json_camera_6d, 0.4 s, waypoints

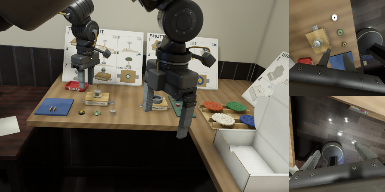R 42 49 493, -10 90 41, 56 39 -73, 110. L -229 -50 883, -9 90 42, -43 35 -83, 40. Camera 462, 10 -90 -41
{"right": {"position": [0.042, 0.049, 0.493], "rotation": [0.821, -0.161, 0.547, 0.562, 0.394, -0.727], "gripper": 0.110}, "left": {"position": [-0.229, -0.050, 0.883], "rotation": [0.898, 0.261, -0.355, -0.430, 0.347, -0.833], "gripper": 0.040}}

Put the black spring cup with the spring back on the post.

{"right": {"position": [0.043, 0.049, 0.494], "rotation": [0.822, -0.161, 0.547, 0.561, 0.394, -0.728], "gripper": 0.110}, "left": {"position": [-0.248, 0.022, 0.879], "rotation": [0.898, 0.260, -0.355, -0.429, 0.340, -0.837], "gripper": 0.040}}
